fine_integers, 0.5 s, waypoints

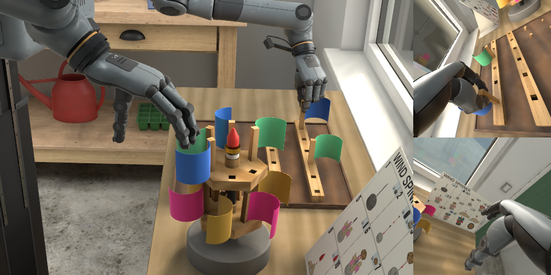R 466 -294 379, 22 1 -98, 97 6 22, 96, tips 17 -13 122, 29 106 123, 6 107 125, -18 107 121. L 534 505 95, 2 -5 -100, -68 73 -5, 0, tips 16 -34 123, 24 -56 124, 6 -44 67, -13 -40 59. Base. Camera 828 -1047 812, -31 83 -47, 93 36 2
46609,-29422,37925,20402,21716,2377,9600,1685,-1275,12192,2906,10599,12348,560,10703,12460,-1797,10683,12107,53405,50520,9493,11434,-29230,911,0,1623,-3356,12307,2430,-5601,12448,560,-4368,6663,-1327,-4020,5878,0,0,0

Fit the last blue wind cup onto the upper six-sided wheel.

46586,-29449,37924,20402,21715,2382,9600,1682,-1267,12195,2905,10593,12350,560,10697,12462,-1797,10676,12109,53068,47467,16269,10843,-29453,873,2,1830,-4160,12104,2432,-4928,12166,560,-4469,6369,-1339,-4223,5661,0,2,3
